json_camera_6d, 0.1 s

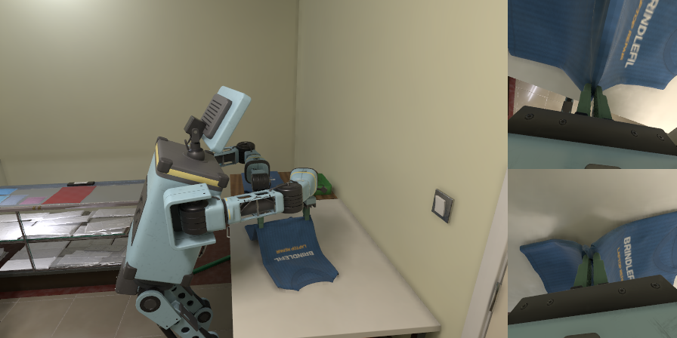R 245 224 1505, 7 93 36, 29 33 -90, 6. L 30 249 1442, 2 94 34, 29 32 -90, 7. Base. Camera 875, -1 -94 -34
{"right": {"position": [0.245, 0.224, 1.505], "rotation": [0.953, -0.169, 0.250, 0.294, 0.327, -0.898], "gripper": 0.006}, "left": {"position": [0.030, 0.249, 1.442], "rotation": [0.957, -0.112, 0.267, 0.290, 0.317, -0.903], "gripper": 0.007}, "base": [0.000, 0.000, 0.000]}

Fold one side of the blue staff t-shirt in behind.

{"right": {"position": [0.245, 0.224, 1.505], "rotation": [0.953, -0.165, 0.252, 0.294, 0.326, -0.898], "gripper": 0.004}, "left": {"position": [0.030, 0.249, 1.442], "rotation": [0.957, -0.111, 0.269, 0.291, 0.317, -0.903], "gripper": 0.005}, "base": [0.000, 0.000, 0.000]}
